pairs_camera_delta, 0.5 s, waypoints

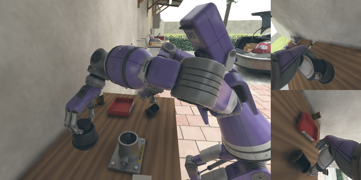R 92 69 921, 36 55 75, -79 -24 56, 80, tips 15 -1 125, 21 94 126, 4 94 125, -12 95 122. L -178 116 479, 1 91 42, 65 -33 69, 42, tips 15 -19 124, 21 -75 125, 4 -76 126, -13 -70 122. Base. Camera 1428, -1 -91 -42

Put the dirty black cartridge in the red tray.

R: position x=+0 y=+85 z=+34 rotation rx=-0.1 ry=-0.1 rz=+0.0 grip=-1 thumb thumb_x=+0 thumb_y=+1 thumb_z=+0 index index_x=+0 index_y=+0 index_z=+0 middle middle_x=+0 middle_y=+0 middle_z=+0 ring ring_x=+0 ring_y=+0 ring_z=+0 | L: position x=+0 y=+0 z=+0 grip=-15 thumb thumb_x=+2 thumb_y=-22 thumb_z=-6 index index_x=-1 index_y=+14 index_z=-3 middle middle_x=+1 middle_y=+7 middle_z=-1
